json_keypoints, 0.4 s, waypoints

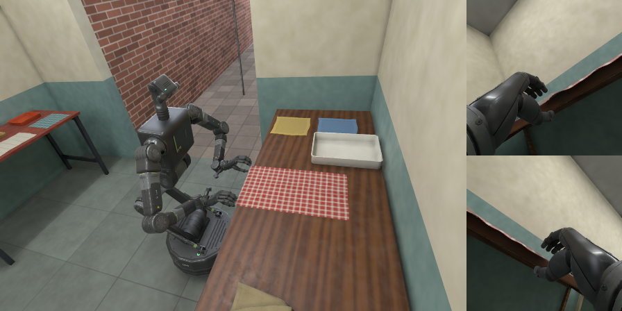R 403 -148 -2, 94 0 -34, 34 -1 94, 45, tips 15 17 124, 21 77 125, 4 76 125, -12 77 122, -27 79 109. L 404 144 -1, 94 0 -34, -34 0 -94, 45, tips 15 -17 124, 21 -77 125, 4 -77 125, -13 -77 122, -28 -79 110. Base. Camera 825 -1017 986, -33 75 -58, 94 31 -13
{"right": {"points": [290.3, -147.8, 39.1, 392.0, -147.9, -32.4, 414.1, -148.3, 28.4], "thumb": [14.8, 17.0, 124.2], "index": [21.0, 77.0, 125.4], "middle": [4.2, 76.5, 125.0], "ring": [-12.4, 76.8, 121.7], "little": [-27.2, 79.4, 109.2]}, "left": {"points": [291.3, 144.1, 39.9, 392.8, 144.1, -31.8, 415.1, 144.1, 28.9], "thumb": [14.7, -17.0, 124.5], "index": [21.4, -76.7, 125.1], "middle": [3.7, -76.6, 125.3], "ring": [-12.9, -76.6, 121.5], "little": [-28.0, -78.8, 109.6]}, "base": [0.0, 0.0, 0.000]}

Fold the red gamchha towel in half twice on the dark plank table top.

{"right": {"points": [315.2, -147.5, 48.9, 416.9, -148.2, -22.5, 439.0, -148.1, 38.3], "thumb": [15.0, 17.1, 124.3], "index": [21.0, 77.1, 125.4], "ring": [-12.5, 76.7, 121.7], "little": [-27.2, 79.0, 109.3]}, "left": {"points": [315.9, 144.2, 49.4, 417.4, 144.2, -22.3, 439.7, 144.2, 38.3], "thumb": [14.8, -16.8, 124.5], "index": [21.4, -76.8, 125.1], "ring": [-12.9, -75.8, 121.6], "little": [-27.9, -78.9, 109.6]}, "base": [0.1, 0.1, 0.000]}
